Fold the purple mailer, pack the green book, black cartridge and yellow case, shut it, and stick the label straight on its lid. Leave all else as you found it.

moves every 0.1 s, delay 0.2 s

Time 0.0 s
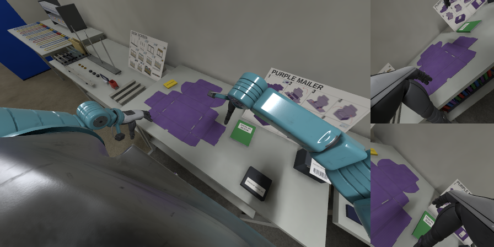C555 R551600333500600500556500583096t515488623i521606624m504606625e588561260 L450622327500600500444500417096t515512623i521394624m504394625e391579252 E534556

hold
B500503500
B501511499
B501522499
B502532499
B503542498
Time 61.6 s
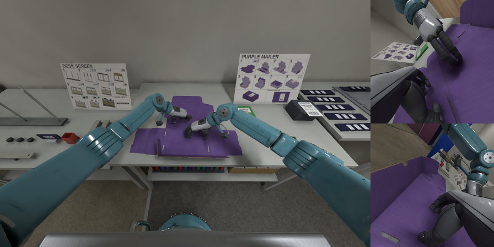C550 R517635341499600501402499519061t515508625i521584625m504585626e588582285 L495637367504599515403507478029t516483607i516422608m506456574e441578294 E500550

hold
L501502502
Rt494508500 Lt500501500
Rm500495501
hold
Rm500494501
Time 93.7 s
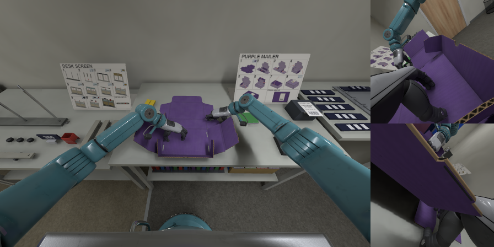C550 R545636368495599516404491526030t515515608i516577608m506544574e587575290 L489635338501600500401501485060t516492624i521418625m504416625e420588283 E500550

R484482501500499504500t502503498
R482485501501499504500
R483488501501500505500
R495494500501500506500
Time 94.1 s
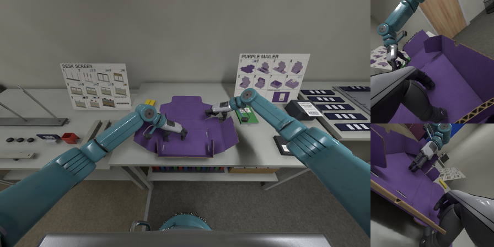C550 R541627369490598517404486525028t516517606i516577608m506544574e589574290 L489636338501600500401501485060t516492624i521418625m504416625e420588283 E500550

R509500500501499506500
R518508501501499505500t501499500
R520513502t499498501
R515520501500500502500t499497501
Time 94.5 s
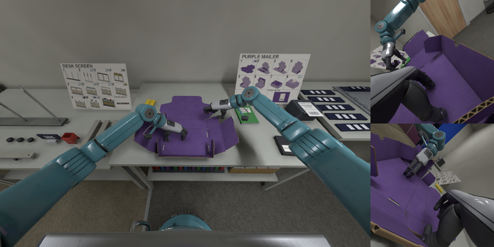C550 R541625368483597519405478524026t517519606i516577608m506544574e591575289 L489635338501600500401501485060t516491624i521418625m504416625e420588283 E500550

R510524502
R506526503
R504524504
R496516503
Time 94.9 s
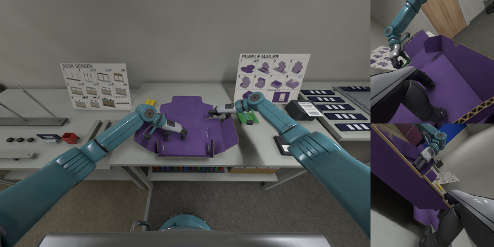C550 R547633368480596520406476524029t517517607i516577608m506544574e587577289 L489635338501600500401501485060t516491624i521418625m504416625e420588283 E500550

R486506503
R481500502
R481498502500500499500
R484492502502497496500e503497501
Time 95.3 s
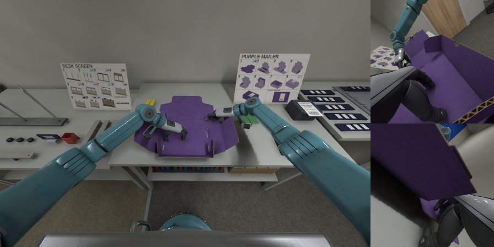C550 R544637369480596520406476524029t517516607i516577608m506544574e583578290 L489635338501600500401501485060t516491624i521418625m504416625e420588283 E500550

R485486503504494493500e506492503
R485483503505493490500e505490504
R484485503505494489500t499500500
R489491503503497493500
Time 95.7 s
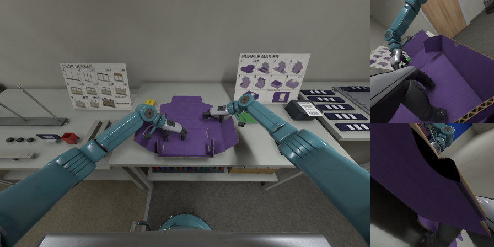C550 R538633370486596522403482518029t517516607i516577608m506544574e584576291 L489635338501600500401501485060t516492624i521418625m504416625e420588283 E500550

R496497502
hold
hold
Rt500501500
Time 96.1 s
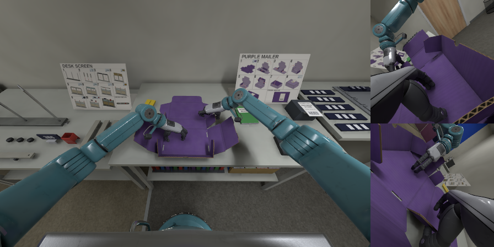C550 R534629370493596526401489514029t516516607i516577608m506544574e584574292 L489635338501600500401501485060t516492624i521418625m504416625e420588283 E500550

Rt500501500i501495500
R499500501500499499500t500500499
R498499501t500499500i501495500
R497499501500499499500i501495500
R498499501i501495500
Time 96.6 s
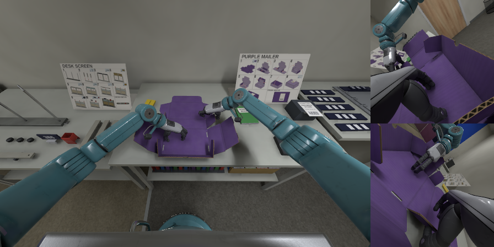C550 R534629370493596526401490513027t516516607i517573608m506544574e584574292 L489635338501600500401501485060t516492624i521418625m504416625e420588283 E500550

R498499501500499499500i500495500
R498499502i500495500
R498499502501499499500i500495500
R498499501i501495500
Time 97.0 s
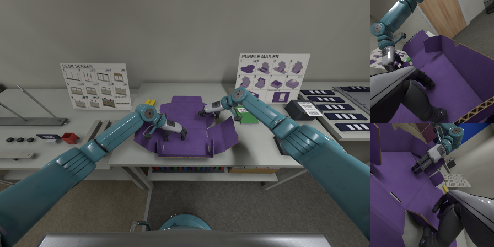C550 R533628370494596526401491512025t516515607i517567608m506544574e584574292 L489635338501600500401501485060t516492624i521418625m504416625e420588283 E500550

R498499501i501495500
R498499501500499499500i501495500
R498498501i500495500
R498498501i500495500
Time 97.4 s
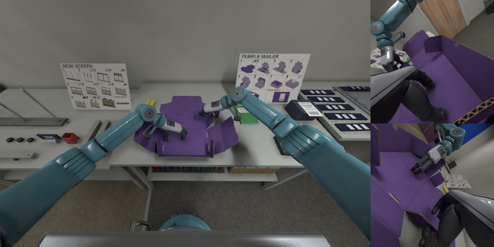C550 R533627370495596527401491511022t516515607i518562608m506544574e584573292 L489635338501600500401501485060t516492624i521418625m504416625e420588283 E500550

R498499501500499499500i500495500
R498499501i501495500
R497499501501499499500i501495500
Rt500503500i500498499
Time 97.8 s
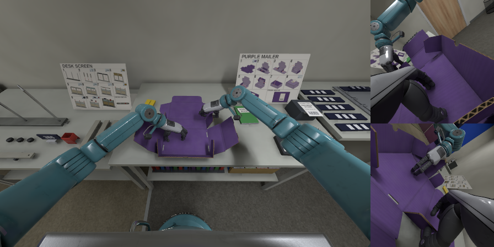C550 R532626370496596527401493509020t516515607i518556608m506544574e584573293 L489635338501600500401501485060t516492624i521418625m504416625e420588283 E500550

Rt500508499i501495496m500500497
R500501502t501514497i502491493
Rt501516496i502489492m500500497
Rm500500497
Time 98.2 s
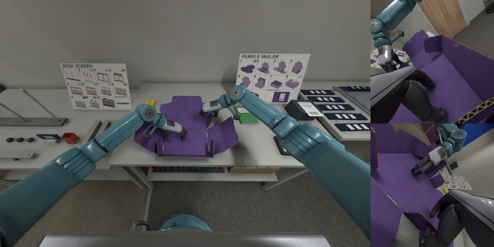C550 R531626370496596528401493509013t516520607i520551606m506544573e585573293 L489635338501600500401501485060t516492624i521418625m504416625e420588283 E500550

Rt502515494i502489495m500500497
Rt502513494m500500497
Rt502513493i502488494m500500497
Ri503488492m500500497 L496518498
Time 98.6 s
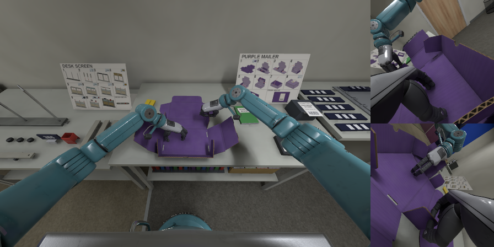C550 R531625370496596528401493509000t517531607i521546603m506544569e585573293 L489635338501600500401501485060t516491624i521418625m504416625e420588283 E500550

Rm500500497
Rm500500497
R501502501
R501497494
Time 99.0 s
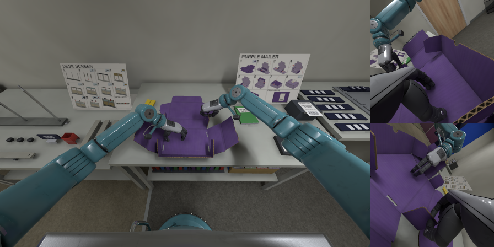C550 R531625369496596528401493508000t517532608i520546605m506544566e585573293 L489636338501600500401501485060t516491624i521418625m504416625e420588283 E500550

R500493486i503487490m500501498
R499491479
R499493477498500500500
R499496477496500501500i504486488 L496518499
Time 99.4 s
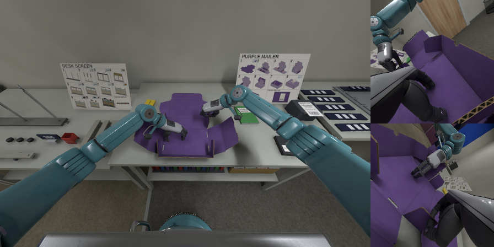C550 R531623365496596529401493509000t517533608i520546606m506544563e591573290 L489635338501600500401501485060t516491624i521418625m504416625e420588282 E500550

R499499477494500501500
R499503477492500501500
R499506477491500501500
R499510477491499501500
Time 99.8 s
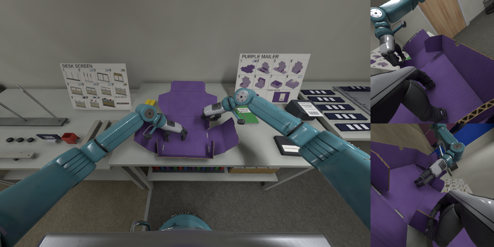C550 R531621356495597524401493509000t517533608i520547606m506545563e597574286 L489635338501600500401501485060t516491624i522418625m504416625e420588283 E500550

R499514479491499500500e506502494
R499518480491500500500
R498519484492502501500
R495515491496509503500
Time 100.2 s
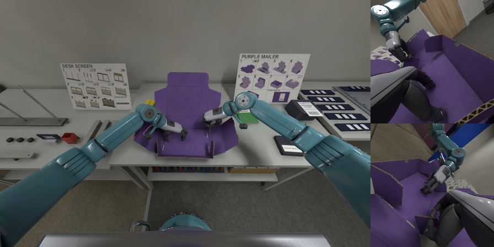C550 R531624347494599513401493510000t517533607i520547606m506545563e599575284 L489636338501600500401501485060t516491624i522418625m504416625e420588283 E500550

R492510499499515504500
R490506503500518505500t500510493i504485487
R490506505500519505500
R490505506501519505500
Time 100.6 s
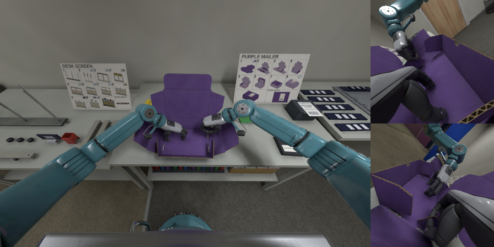C550 R528627343491599510404489524000t518533607i520547607m506545563e601578280 L489636338501600500401501485060t516491624i521417625m504416625e420588283 E500550

R491505507502519505500
R491505508502519505500t500509493i504484485
R492505508502517504500
R495505506501510503500
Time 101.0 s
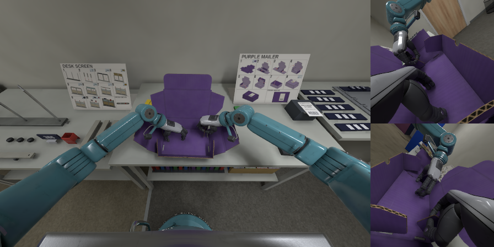C550 R524627345488598515414482548000t517533607i520548607m506545563e601582277 L489636338501600500401501485060t516491624i521417625m504416625e420588283 E500550

hold
hold
R500505502500500500500
R500507502
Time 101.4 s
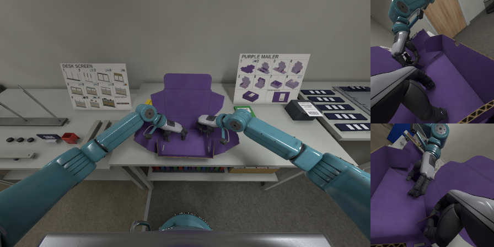C550 R523627347487598518422479558000t517533607i520548607m506545563e600584276 L489636338501600500401501485060t516491624i521417625m504416625e420588283 E500550

R499509501
R499512501t500508495i504483484
R500514501
R501514501
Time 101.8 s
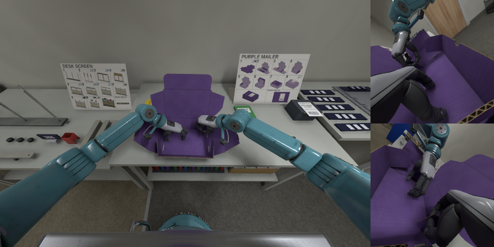C550 R522628346488598518422479559000t517533607i520548607m506545562e600585276 L489636338501600500401501485060t516491624i521417625m504416625e420588283 E500550

R502516501
R502517501
R502517501t501511492i503485488m500500502
R503517502
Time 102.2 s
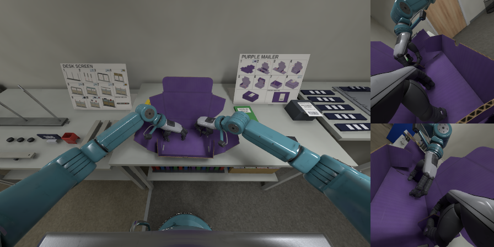C550 R521630346487597519422478558000t517533607i520548607m507545560e599586275 L489636338501600500401501485060t516491624i521416625m504416625e420588283 E500550

R504517503
R505517503
hold
hold
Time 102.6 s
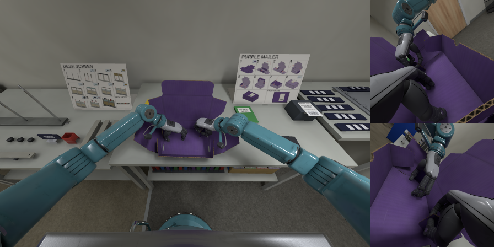C550 R521631346488597520422478558000t517534607i520548607m507546559e599586275 L489636339501600500401501485060t516490624i521416625m504416625e420588283 E500550

hold
R505517504
R505518504
R506519504
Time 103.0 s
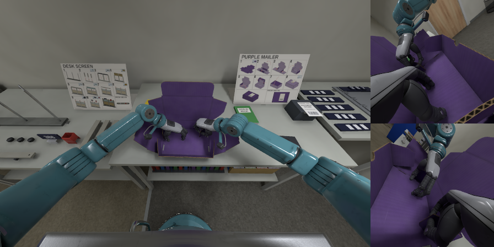C550 R521631346488597521421478558000t517534607i520548607m507545559e599586275 L489636339501600500401501485060t516490624i520416625m504416625e420588283 E500550

R506519503 L500502503499500500500
R507520503 L499494502499500501500t499502501i501498501m500497501
L498481500t500512501i501490501m500489501
L494466497500496500500t500518500i500481499m500481500
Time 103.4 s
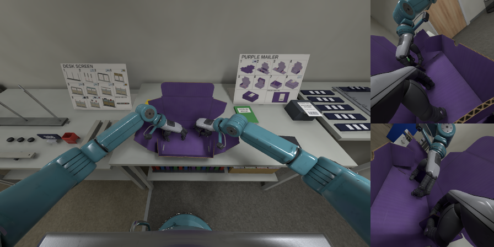C550 R521631346488597521422478558000t516534607i520548607m507545559e599586275 L489635338501600499401501485059t515490624i520416626m504416625e420588283 E500550

L490457496501491499500t500517499i500485499m500481500
L486458496501486498500t500512498i500490498m500488499
L485462495500483497500i500495499
L484465495500482496500t500503499
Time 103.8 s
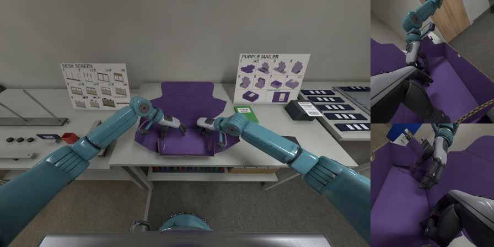C550 R521631346488597521422478558000t516534607i520548607m507546559e599586275 L486621336501600501403501476096t515508624i521398625m504396626e412585282 E500550

L483466495501482496500
L482472494501482497500
L480479493500482496500
L478488492500482495500
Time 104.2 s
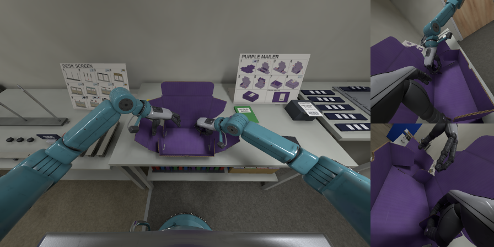C550 R521631346488597521421478558000t516534607i520548607m507546559e599586275 L479605334506600504412507452096t515512623i521394624m504394625e403583277 E500550

L476495491500482495500
L475500490500482495500
L475502489500482495500
L475503489500482495500
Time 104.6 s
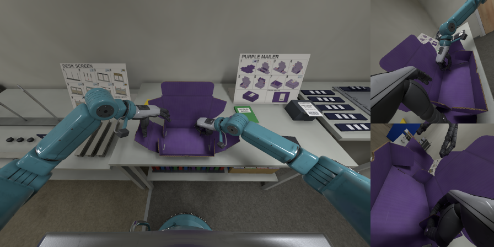C550 R521631346488597521421478558000t516534607i520548607m507546559e599586275 L470600329511599507428513431096t515512623i521394624m504394625e393583267 E500550

L475503489500482495500
L474504489500482495500
L474504489500482495500
L475505491500482495500
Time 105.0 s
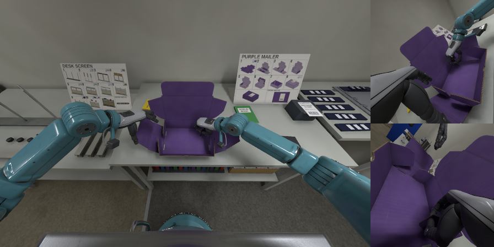C550 R521631346488597521421478558000t516534607i520548607m507546559e599586275 L459601324517598511450518415096t515512623i521394624m504394625e385583254 E500550

L475506494500483495500
L475512497500482495500
L476520499500482496500
L483529497500482496500
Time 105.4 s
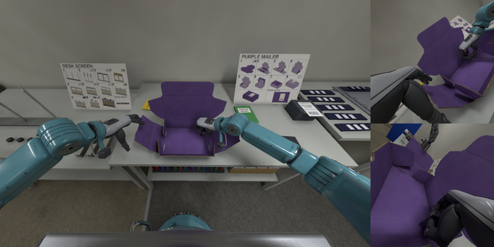C550 R521631346488597521421478558000t516534607i520548607m507546559e599586275 L448602320521596517474522406096t515512623i521394624m504394625e380581241 E500550

L491537493499482497500
L505536493502482498500
L520530496506483499500
L523518499507488500500
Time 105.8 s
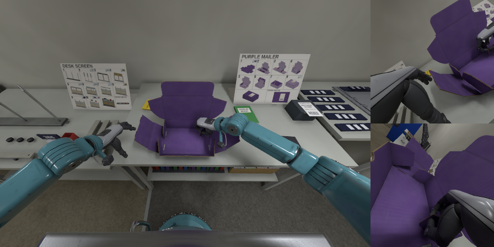C550 R521631346488597521421478558000t516534607i520548607m507546559e599586275 L442615318521595522501522403096t515512623i521394624m504394625e387590228 E500550

L513508501
hold
hold
hold
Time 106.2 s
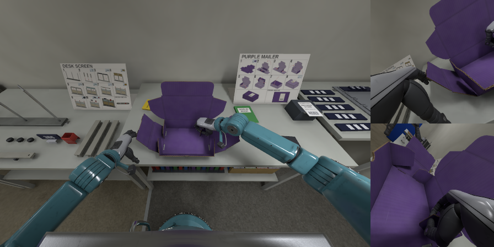C550 R521631346488597521421478558000t516534607i520548607m507546559e599586275 L449621317518593532515529406096t515512623i521394624m504394625e398600224 E500550

hold
hold
L501500502
hold
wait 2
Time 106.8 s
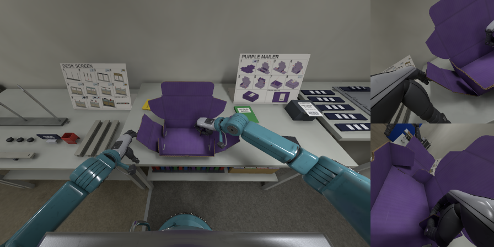C550 R521631346488597521422478558000t516534607i520548607m507546559e599586275 L449620317518593532514529405096t515512623i521394624m504394625e398600224 E500550

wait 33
L511499502502498502500
L522498502505496504500e527517502
R503520498 L529496502507495505500
L529497502507496506500
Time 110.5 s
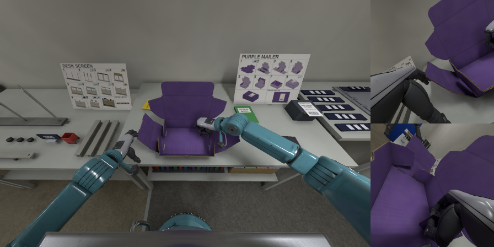C550 R521631346488597521422478558000t516534607i520548607m507546559e599586275 L453620317515592535516533407096t515512623i521394624m504394625e403603224 E500550

L529497502506497506500
L529497502506497506500
L528498502505498507500
L528498504504499508500
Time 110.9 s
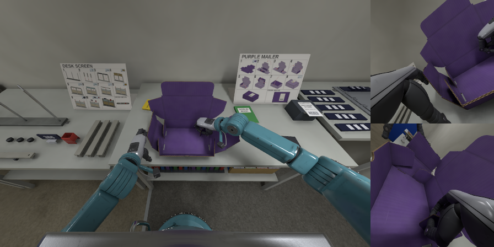C550 R521631346488597521422478558000t516534607i520548607m507546559e599586275 L464618318505589545518543412096t515512623i521394624m504394625e418610224 E500550

L526498511500500508500e526507520
L523498517497500507500i501500500e520504533
L516499519495502505500e509500536
L510499518495503502500i502500500e503498529
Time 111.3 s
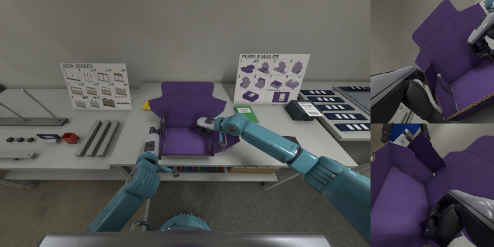C550 R521631346488597521422478558000t516534607i520548607m507546559e599586275 L474616321495589546514546412096t515513623i520394624m504394625e429613232 E500550

L507500517495503500500e502498522
L507501517496503499500e499497523
R503521498 L507502517495504499500i503500500e494495526
L506503517495505499500t501498501i503501500e495495523
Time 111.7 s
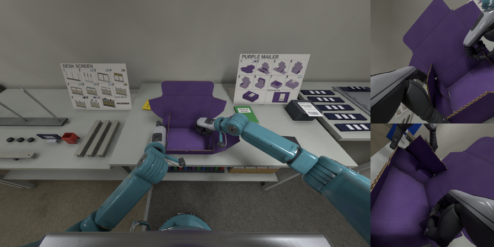C550 R521631347488597521422478558000t516534607i520548607m507546559e599586275 L478616327495591541510542410096t514513622i520394624m504394625e431612243 E500550

L504503512i503502500e498497513
R503521498 L503503506498502500500t502497501i503503501
Li503504501
Lt503496501i503505502
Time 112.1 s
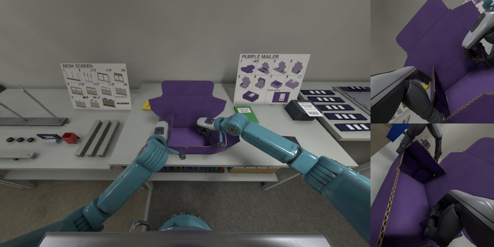C550 R521631347488597521422478558000t516534607i520548607m507546559e599586275 L479616331497592538507538408096t514514622i521396624m504394625e430610249 E500550

Li502506502
Li502507502
Lt502495501i502508502
L501503502i501510502
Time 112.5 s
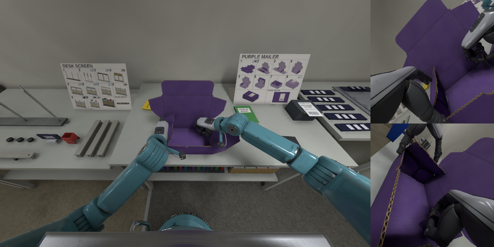C550 R521631347488597521422478558000t516534607i520548607m507546559e599586275 L479616331497593538506538408096t515514622i521398625m504394625e430610249 E500550

hold
Lt503494501i501510502
Li501510502
L506505503495502499500i501511502e501498508
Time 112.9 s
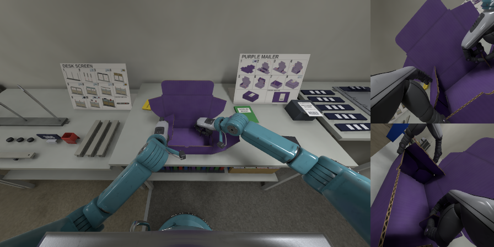C550 R521631347488597521422478558000t516534607i520548607m507546559e599586275 L479616331497593538506538408096t515513622i521400625m504394625e430610249 E500550

L513507505489504499500e502494521
L518509506485505499500t503496501e504490531
L519511506482504499500i501506502e507488533
L515512505480503501500e512489530
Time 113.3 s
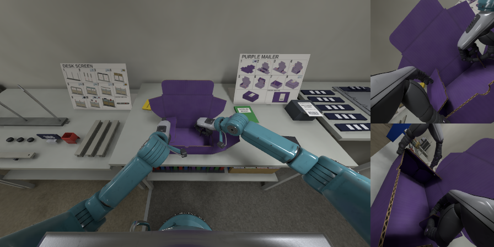C550 R521631347488597521422478558000t516534607i520548607m507546559e599586275 L483617331499596527502527404096t514511622i521406626m504394625e430608256 E500550

L510512505480501503500i500503501e517490525
L505513504480500504500i500501500e519491521
L501514503481499506500i499489497m500502501e517491518
L496514502481498507500i499486497e512489519
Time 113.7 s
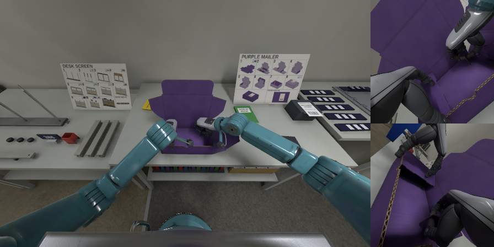C550 R521631347488597521422478558000t516534607i520548607m507546559e599586275 L487621332495600501500501400094t516510623i522410628m504392624e436604267 E500550

L492514501481497508500i500487497e506486522
L487513500483497507500m499504501e497486520
L482511500486498505500t499499500i500498499e490488516
L484508500490498503500m499504502e489492510
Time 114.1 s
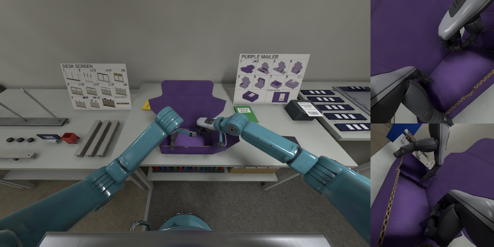C550 R521631347488597521422478558000t516534607i520548607m507546559e599586275 L485625330485596478503478403096t518509623i521395624m505392625e439599275 E500550

Lt498499500m497504502
L492507500t498499500m496505502
Lt498499500m494505502
Lm493505501
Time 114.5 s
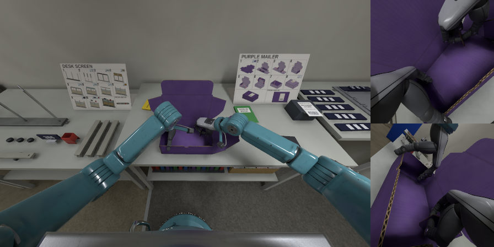C550 R521631346488597521422478558000t516534607i520548607m507546559e599586275 L482625330483594472503472404096t517508623i521398626m509392625e437596278 E500550

Lm492506501
Lt499499500
Lm491506501
Lt499499500m492506502
hold
Lm492507501
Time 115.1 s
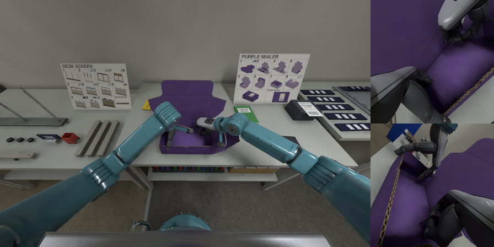C550 R521631346488597521422478558000t516534607i520548607m507546559e599586275 L482626330483594472502472404096t516508623i521398626m508392625e436596278 E500550

L492506501496501502500m491507501e494497503
L490506501494507502500m491508501e488492508
L489505501492511502500m491508501e483489510
L489505500492512502500m491508501e482488510
